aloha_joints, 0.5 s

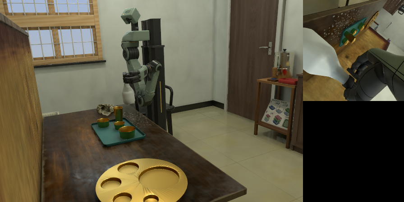R joints -102 18 137 -79 -96 -73, 257 378 937, 96 -29 -6, 27 94 -21, 45, tips 20 21 148, 31 86 149, 8 86 149, -14 52 68. Torso joints 364. Base. Camera 719 1914 1185, -37 -89 -25, -92 40 -5
[-1.787, 0.312, 2.396, -1.380, -1.674, -1.269, 0.39, 0.020, 0.021, 0.148, 0.031, 0.086, 0.149, 0.008, 0.086, 0.149, -0.014, 0.052, 0.068, 0.364, 0.000, 0.000, 0.000]

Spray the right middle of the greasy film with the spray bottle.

[-1.776, 0.311, 2.414, -1.309, -1.654, -1.293, 0.28, 0.019, 0.037, 0.146, 0.030, 0.082, 0.149, 0.008, 0.076, 0.147, -0.014, 0.052, 0.067, 0.364, 0.000, 0.000, 0.000]
